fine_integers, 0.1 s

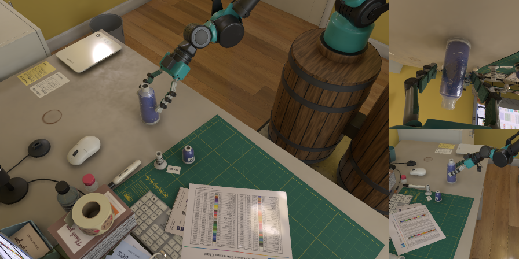R 499 762 80, 7 80 -59, -100 8 0, 86. Camera -102 1187 834, 43 -45 -78, -73 -69 0
49935,76237,7995,-15774,17163,8002,8615

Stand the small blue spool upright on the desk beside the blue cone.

49847,73703,8720,-15769,17164,8016,8612
